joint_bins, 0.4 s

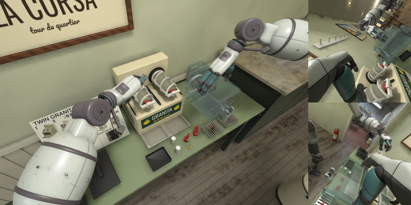R joints 63 62 -54 118 101 -73 -44, 518 -201 372, 1 0 -100, -1 100 0, 119, tips 21 -20 148, 30 137 149, 6 135 152. L joints 44 60 -40 117 93 -27 -51, 648 145 404, 56 -38 -74, -16 82 -54, 28, tips 24 -24 133, 25 -92 135, 8 -54 92. Torso joints 560. Base. Camera 189 301 869, 58 -31 -75, -50 -87 -2

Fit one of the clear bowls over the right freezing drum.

123 126 122 161 108 141 162 255 129 126 128 128 128 128 128 127 128 129 128 128 127 129 127 127 61 128 128 128 128 128 128 128 128 128 127 128 128 128
